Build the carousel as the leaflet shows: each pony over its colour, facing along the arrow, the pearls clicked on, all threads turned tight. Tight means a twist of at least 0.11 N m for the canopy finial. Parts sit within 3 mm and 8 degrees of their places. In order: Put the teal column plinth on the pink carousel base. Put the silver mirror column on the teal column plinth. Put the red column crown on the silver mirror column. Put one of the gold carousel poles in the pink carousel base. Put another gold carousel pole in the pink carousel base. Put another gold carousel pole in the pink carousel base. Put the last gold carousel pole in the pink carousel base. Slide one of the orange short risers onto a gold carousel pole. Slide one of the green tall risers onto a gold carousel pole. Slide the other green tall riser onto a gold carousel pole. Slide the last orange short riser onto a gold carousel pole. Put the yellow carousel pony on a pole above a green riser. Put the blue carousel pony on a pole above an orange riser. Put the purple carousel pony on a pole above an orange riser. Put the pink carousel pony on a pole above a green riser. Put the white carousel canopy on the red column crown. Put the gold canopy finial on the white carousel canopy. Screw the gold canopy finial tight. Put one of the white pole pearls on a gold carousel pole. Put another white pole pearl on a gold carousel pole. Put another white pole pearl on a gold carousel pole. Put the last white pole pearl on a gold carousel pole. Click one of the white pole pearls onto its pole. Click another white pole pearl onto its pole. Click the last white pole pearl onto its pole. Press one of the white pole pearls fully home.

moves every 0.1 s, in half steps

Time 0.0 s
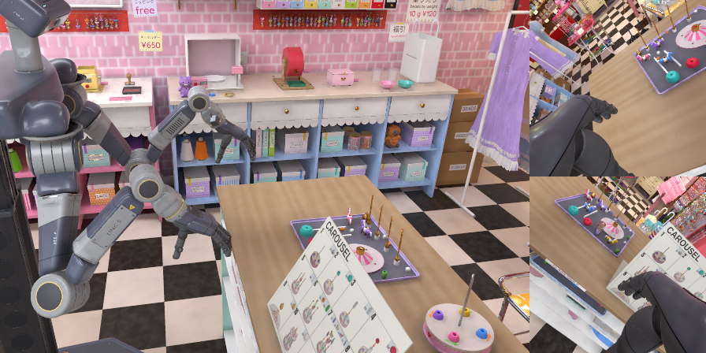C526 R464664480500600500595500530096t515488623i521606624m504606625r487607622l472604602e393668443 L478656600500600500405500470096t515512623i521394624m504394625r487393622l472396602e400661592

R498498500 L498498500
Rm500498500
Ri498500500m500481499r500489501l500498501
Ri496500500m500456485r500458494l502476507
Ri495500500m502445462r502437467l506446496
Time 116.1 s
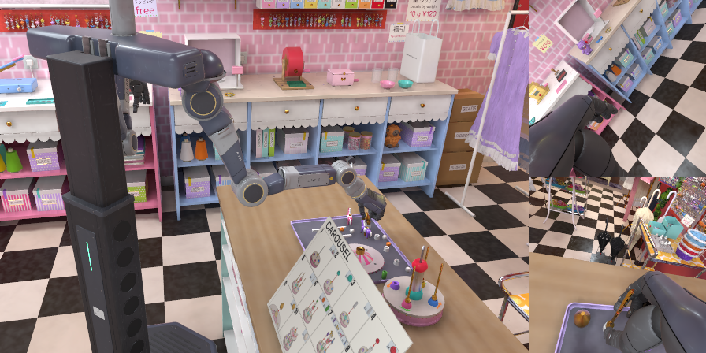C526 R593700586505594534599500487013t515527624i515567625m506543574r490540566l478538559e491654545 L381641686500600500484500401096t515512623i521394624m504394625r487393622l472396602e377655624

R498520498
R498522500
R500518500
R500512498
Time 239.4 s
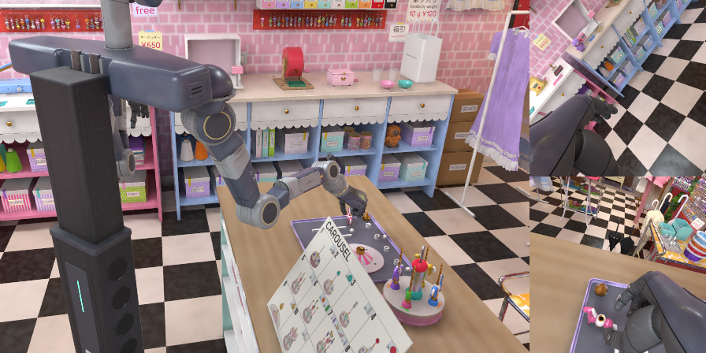C526 R578699588501594534600500496015t515526624i515568625m506544574r490540566l478539560e498654512 L389641645500600500484500401096t515512623i521394624m504394625r487393622l472396602e386655582

R502522500
R500524500
R500520500
R500514498
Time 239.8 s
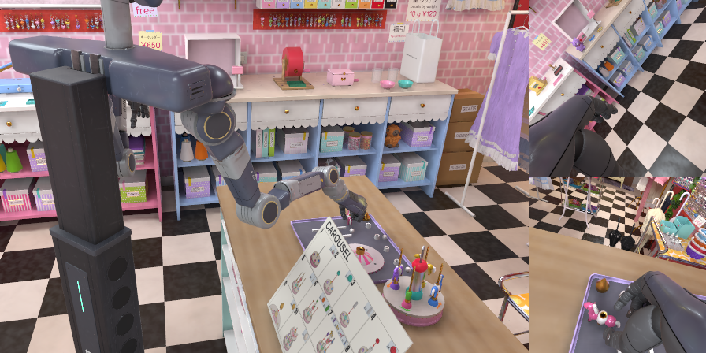C526 R578704589501594534600500496015t515526624i515568625m506544574r490540566l478539560e498654513 L389641645500600499484500401096t515512623i521394624m504394625r487393622l472396602e386655582

R500508498
hold
R498500498
hold
hold
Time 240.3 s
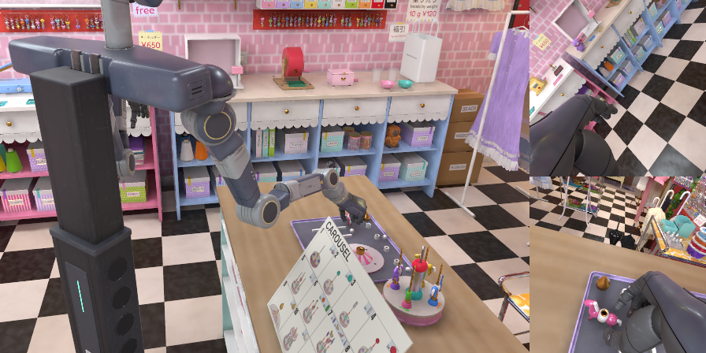C526 R578705589501594534600500496015t515526624i515568625m506544574r490540566l478539560e498654513 L389641645500600500484500401096t515512623i521394624m504394625r487393622l472396602e386655582

hold
hold
R500498498
R502498498
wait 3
Rt500505500i500497500
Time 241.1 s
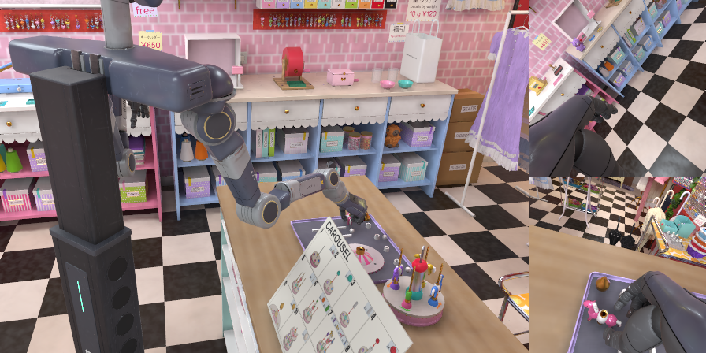C526 R578705588501594534600500496015t515526624i515568625m506544574r490540566l478539560e498654513 L389641645500600500484500401096t515512623i521394624m504394625r487393622l472396602e386655582

hold
Rt500505500i500496500
Rt500504500i500496500
Rt500504500i500496500
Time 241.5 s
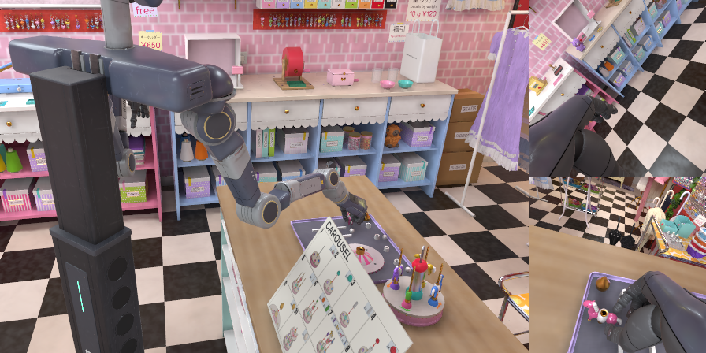C526 R578705588501594534600500496006t515532624i515564625m506544574r490540566l478539560e498654513 L389641645500600500484500401096t515512623i521394624m504394625r487393622l472396602e386655582

Rt499504500i500496500
Rt499504500i500496500
Rt500505500i501496500
Rt500502499i500499499
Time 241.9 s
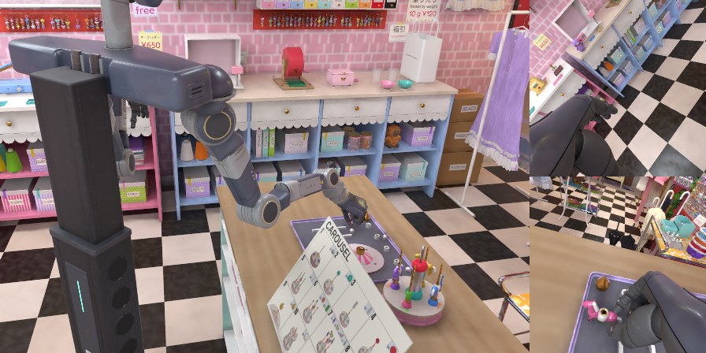C526 R578705588501594534600500496002t515535625i516561626m506544574r490540566l478539560e498654513 L389641645500600500484500401096t515512623i521394624m504394625r487393622l472396602e386655582

R498500498t501506498i501495498m500500499r500500499l501501499
Rt501509497i501490497m500500497r500500497l501500497
Rt501509497i501491497l501500497
R495490497t501509497m500500497r500500497l501500497
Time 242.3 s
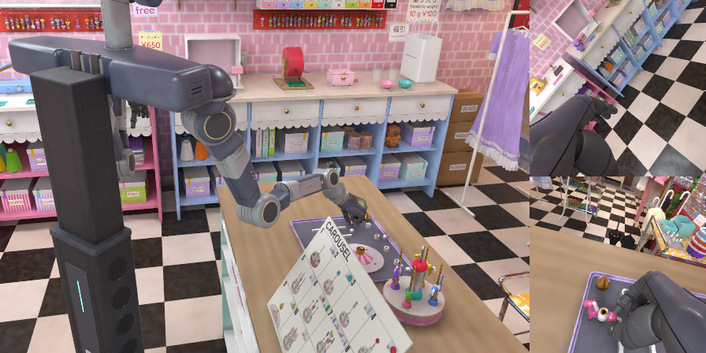C526 R578705588501594534600500496001t515536624i516560625m506544571r490540563l479539557e498654513 L389641645500600500484500401096t515512623i521394624m504394625r487393622l472396602e386655582

R491474495m500500497r500500497l501500497
R482460486500506500500m500500497
R467456468500516500500m500500497r500500497l500500498
R461458451500524500500
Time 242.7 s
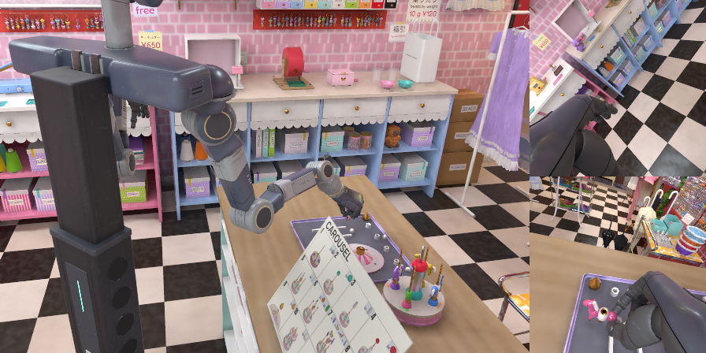C526 R573697584504594534599500488001t515536624i516560625m506544568r490540560l479539554e493656510 L389641645500600499484500401096t515512623i521394624m504394625r487393622l472396602e386655582

R467460438500532500500m500500497r500501497l500501498
R476462433500538500500
R484464432500538500500
R488466433500538500500m500500497r500501499l500501499
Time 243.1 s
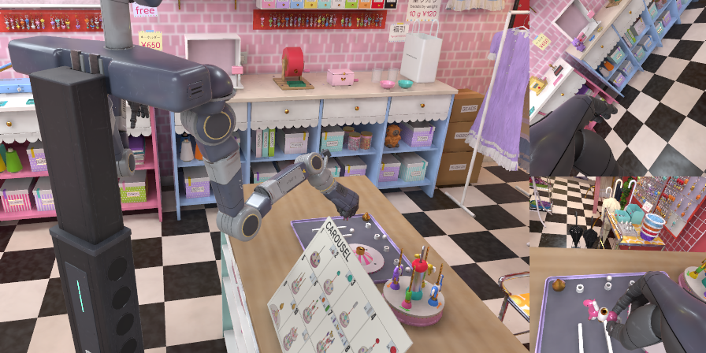C526 R569689569513594532592500461001t515536624i516560625m507544565r490541558l479540552e485659506 L389641645500600499484500401096t515512623i521394624m504394625r487393622l472396602e386655582

R492468432500538500500
R495470434500538502500
R497470434500538502500m500501499r499501499l500501499
R499472434500538500500
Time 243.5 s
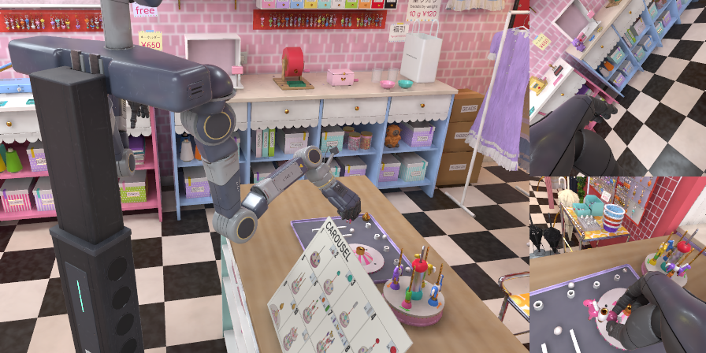C526 R568682554522594527577501436001t515536624i516560625m507545563r490542557l478541551e483660505 L389641645500600500484500401096t515512623i521394624m504394625r487393622l472396602e386655582

R499472434498538500500
R501472435498538500500
R503474437500538500500
R503474435500538500500
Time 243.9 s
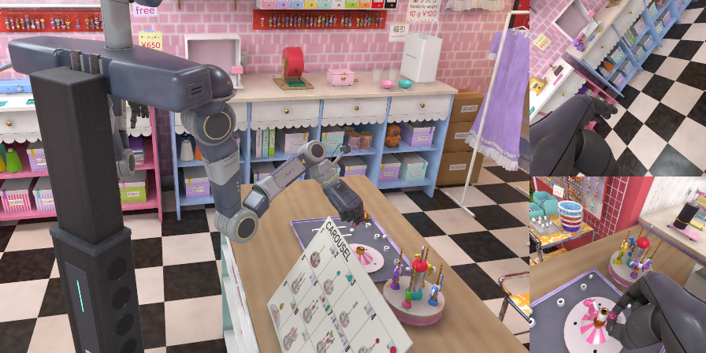C526 R569676540528594519555501417001t515536624i516560625m507545562r490542556l478542551e484659506 L389641645500600500484500401096t515512623i521394624m504394625r487393622l472396602e386655582

R505474435500538500500
R505476437500538500500
R507476436498538500500
R509476436498538500500
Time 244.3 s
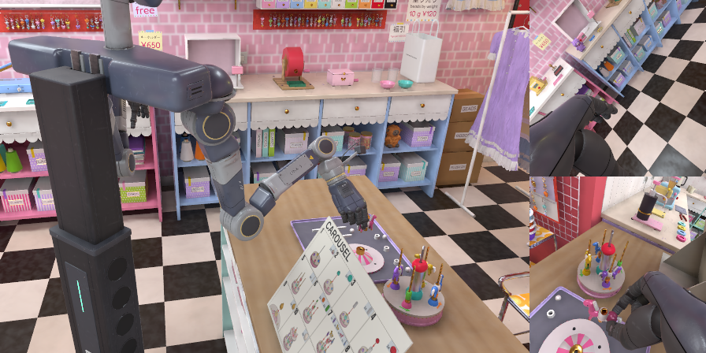C526 R571671525533594510529500404001t515536624i516560625m507545562r490542556l478542551e487658507 L389641645500600500484500401096t515512623i521394624m504394625r487393622l472396602e386655582

R509478436500538500500
R511480438500538500500
R511480438500538500500
R513480436500538500500
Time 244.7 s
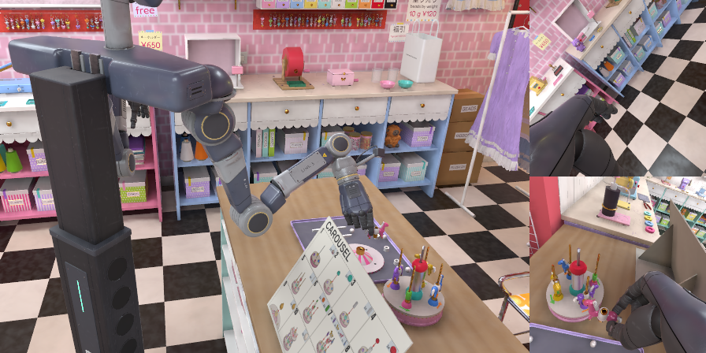C526 R574666511534594500499500400001t515536624i516560625m507545562r490542556l478542551e493656509 L389641645500600500484500401096t515512623i521394624m504394625r487393622l472396602e386655582

R515480435500536500500e540484500
R518480439500536500500
R519482439498538500500
R523484438498538500500e544474514
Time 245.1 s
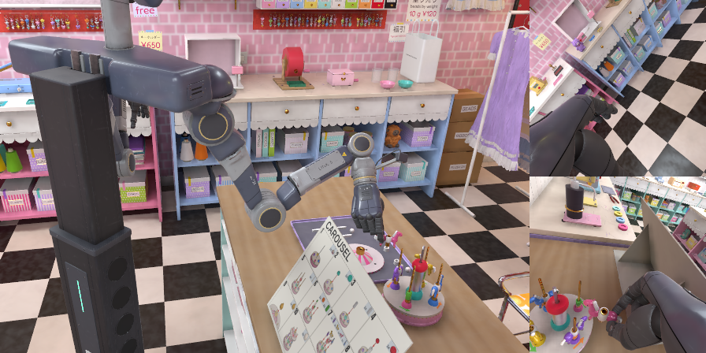C526 R578663497533594490471500404001t515536624i516560625m507545562r490542556l478542551e502652510 L389641645500600500484500401096t515512623i521394624m504394625r487393622l472396602e386655582

R525486438500538500500e547470518
R530490441500536500500e549464517
R538494444500534500500e553458521
R540502458500528498500e550456523
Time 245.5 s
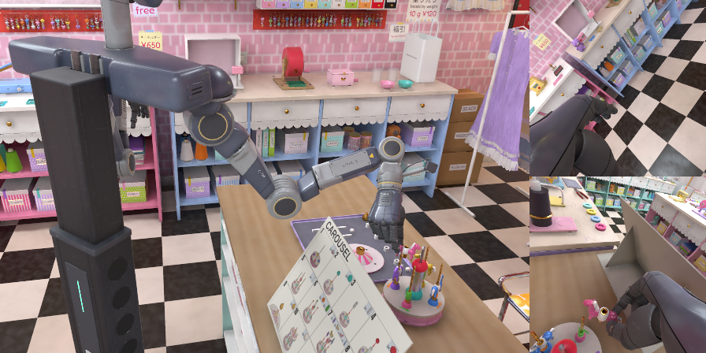C526 R586661484528594482446500416001t515536624i516560625m507545562r490542556l478542551e513644514 L389641645500600500484500401096t515512623i521394624m504394625r487393622l472396602e386656582

R539508476500518498500e539460517
R529508488500508500500
R511504494
hold
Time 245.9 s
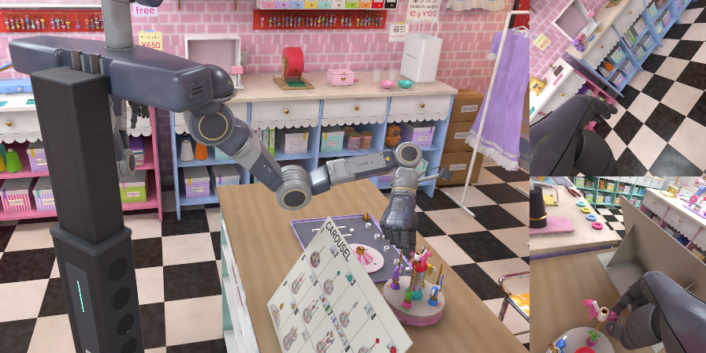C526 R592663482527594480441500419001t515536624i516560625m507545562r490542556l478542551e519638516 L389641645500600500484500401096t515512623i521394624m504394625r487393622l472396602e386655582

hold
hold
hold
R499502504498506498500
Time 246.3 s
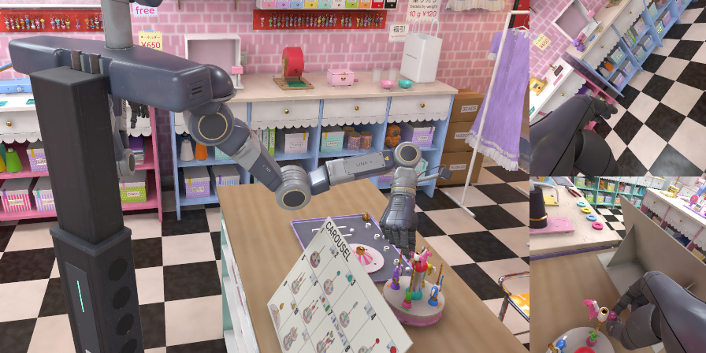C526 R592663482527594480441500419001t515536624i516560625m507545562r490542556l478542551e519638515 L389641645500600500484500401096t515512623i521394624m504394625r487393622l472396602e386655582

R499504506496510499500
R499504504
R498504502
R498506500
